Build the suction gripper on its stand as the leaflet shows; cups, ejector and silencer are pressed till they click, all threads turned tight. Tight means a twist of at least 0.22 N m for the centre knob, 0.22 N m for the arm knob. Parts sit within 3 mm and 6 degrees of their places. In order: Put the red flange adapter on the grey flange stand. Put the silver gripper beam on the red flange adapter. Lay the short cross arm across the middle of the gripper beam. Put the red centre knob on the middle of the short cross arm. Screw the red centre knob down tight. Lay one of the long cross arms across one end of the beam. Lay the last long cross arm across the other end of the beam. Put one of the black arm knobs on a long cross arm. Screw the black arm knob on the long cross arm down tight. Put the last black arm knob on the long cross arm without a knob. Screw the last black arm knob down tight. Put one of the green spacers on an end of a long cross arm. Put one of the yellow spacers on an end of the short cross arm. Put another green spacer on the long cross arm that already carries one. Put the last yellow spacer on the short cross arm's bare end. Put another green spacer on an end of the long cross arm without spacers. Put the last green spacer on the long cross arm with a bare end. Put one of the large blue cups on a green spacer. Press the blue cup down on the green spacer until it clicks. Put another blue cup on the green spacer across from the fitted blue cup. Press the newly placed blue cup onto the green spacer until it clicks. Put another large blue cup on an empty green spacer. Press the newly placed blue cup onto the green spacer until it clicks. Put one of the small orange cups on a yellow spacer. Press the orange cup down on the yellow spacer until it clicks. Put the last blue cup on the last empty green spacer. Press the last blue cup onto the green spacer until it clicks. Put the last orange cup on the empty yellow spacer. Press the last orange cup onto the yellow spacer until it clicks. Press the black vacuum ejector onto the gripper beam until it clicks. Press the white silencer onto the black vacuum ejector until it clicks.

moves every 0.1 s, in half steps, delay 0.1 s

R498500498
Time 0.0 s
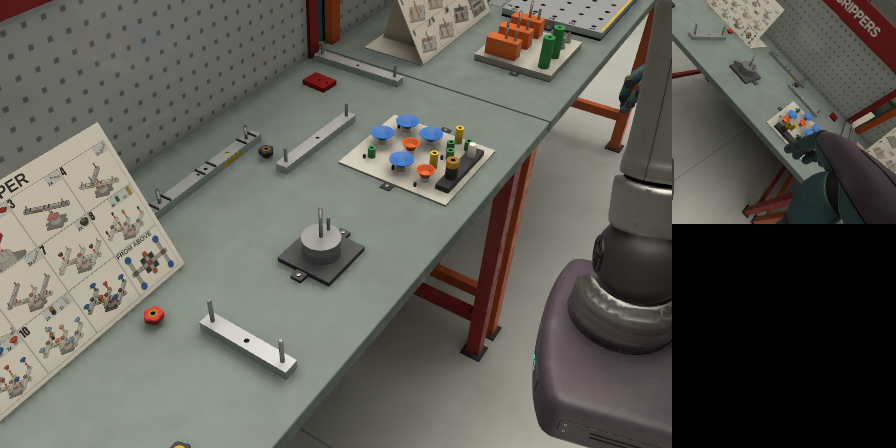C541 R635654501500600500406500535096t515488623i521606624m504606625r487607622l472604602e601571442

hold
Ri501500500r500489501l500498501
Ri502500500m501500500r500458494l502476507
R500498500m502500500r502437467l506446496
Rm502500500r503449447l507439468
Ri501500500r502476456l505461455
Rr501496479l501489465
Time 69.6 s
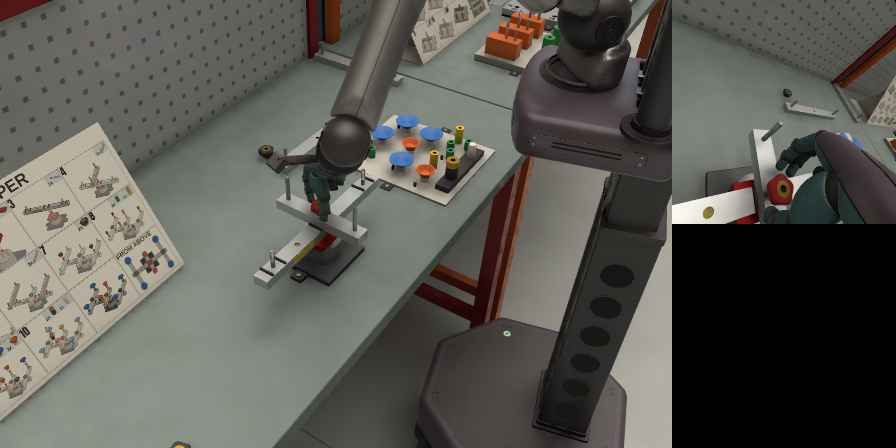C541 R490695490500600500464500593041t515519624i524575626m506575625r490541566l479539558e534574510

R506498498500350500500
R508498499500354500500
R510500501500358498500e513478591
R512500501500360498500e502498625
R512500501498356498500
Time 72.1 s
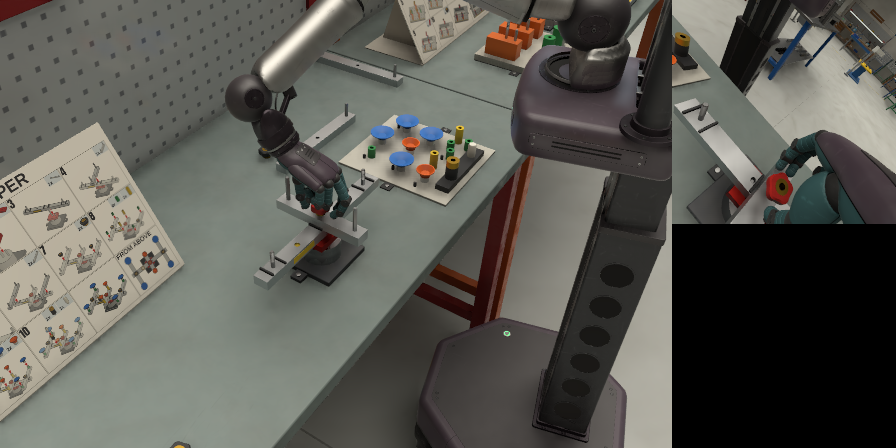C541 R490695489500600500594500466041t515519624i524575626m506575625r490540566l478539559e523604546

R504498500500482500500t500503500i500496500m500497500
R504498500500482500500t500505500i500495500m500495500
Ri500494500
R502498502500494500500t500504500i500494500m500495500
Rt500499500i500494500m500495500
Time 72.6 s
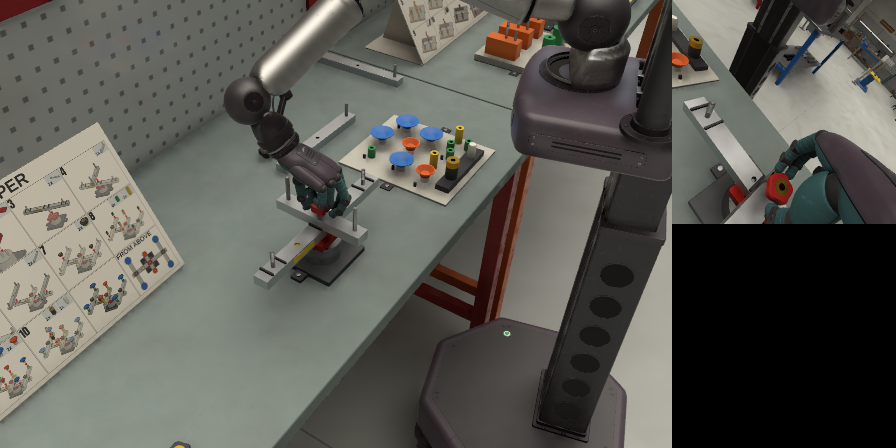C541 R491695489500600500596500473035t515522624i524571626m506572625r490540566l478539559e523604544

Ri500494500m500495500
Ri500500499m500495500
Rt500504500i499497499m500499500
Rt501513498i499493498m500496498r500500498l501500498
Rt501520495i499489497m500492496r500500497
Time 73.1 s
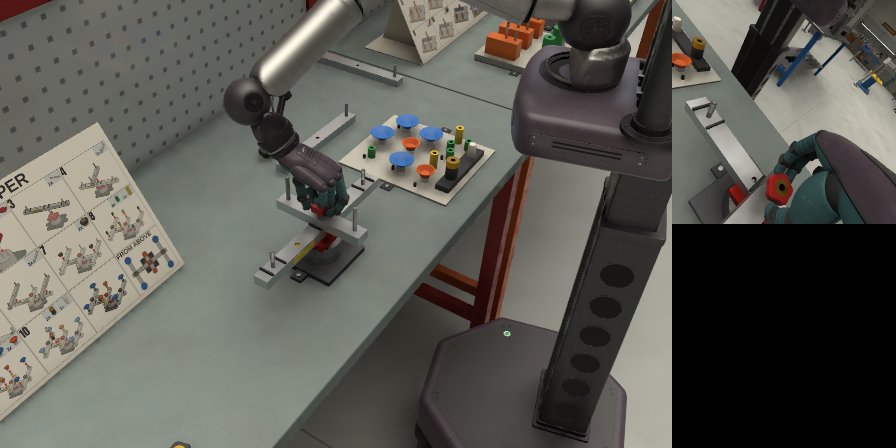C541 R491695489500600500597500475030t515522625i524567625m506567626r490540566l478539559e523604543

R502498500500502502500t501516496m500492497l501500497
R502498500500538502500t501514497i499491498m500493498r500500497
R502498500500584502500t501513497i498491498r500500497l501500498
R502498502498624500500l500500498
R502498502498646500500t502515496i498490497m500493497r500500497l500500498
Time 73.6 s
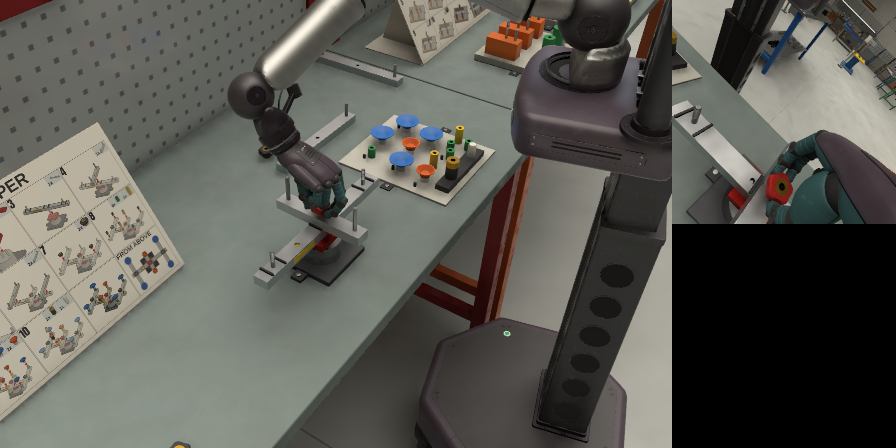C541 R490695489500600501588501452027t515524624i524566626m506566625r490540562l479539556e524603547

R502498502498654500500t502517496m500492497l500500498
R502498502498658500500t502519495i498489497r500501497l500501498
R502498502498658500500t503521494i498489497m499492497l500501498
R502498502498658500500r500501498l500501498
R504498502498658500500r500501498
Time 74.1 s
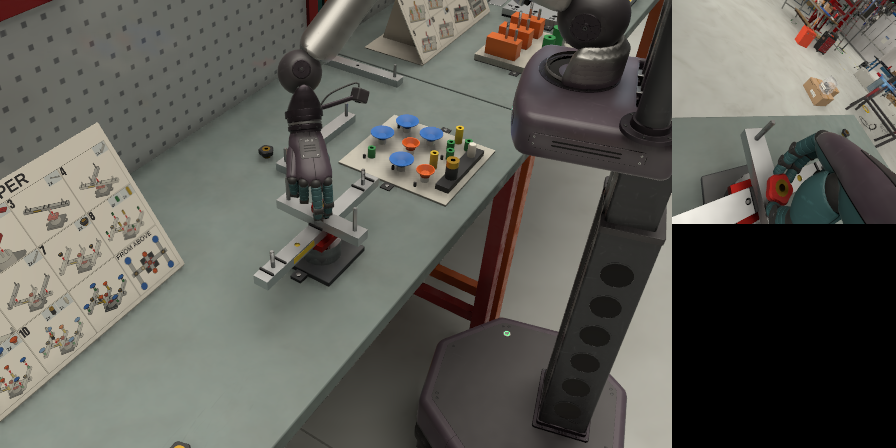C541 R490695489500600501504501400027t515524624i524565625m506566625r490541558l478540552e535591564

R504500502498658502500
R504500502500658502500
R504498504500658502500r500502499l500501499e507400308
R504498504502650502500
R504498506504642502500t507522494e513450302
